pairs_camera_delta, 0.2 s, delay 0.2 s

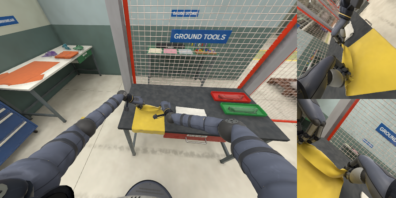R 113 73 856, -5 26 96, -10 -96 25, 0, tips 14 50 123, 23 54 127, 3 45 124, -12 47 122, -28 49 109. L -74 74 851, 2 54 84, -98 17 -9, 0, tips 12 -47 121, 21 -52 126, 3 -56 126, -13 -47 122, -28 -49 109. Base. Head 5 45. Camera 1579, 0 -71 -71

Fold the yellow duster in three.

R: position x=-3 y=+30 z=-24 rotation rx=-0.1 ry=-0.1 rz=+0.0 thumb thumb_x=+5 thumb_y=+28 thumb_z=-16 index index_x=-4 index_y=-22 index_z=-10 middle middle_x=+2 middle_y=-7 middle_z=-4 ring ring_x=+0 ring_y=+1 ring_z=+0 little little_x=+0 little_y=+1 little_z=+0 | L: position x=-3 y=+35 z=-25 rotation rx=-4.6 ry=+3.4 rz=+4.9 thumb thumb_x=+8 thumb_y=-24 thumb_z=-14 index index_x=-2 index_y=+20 index_z=-10 middle middle_x=+2 middle_y=+12 middle_z=-6 ring ring_x=+0 ring_y=+0 ring_z=+0 little little_x=+0 little_y=+0 little_z=+0
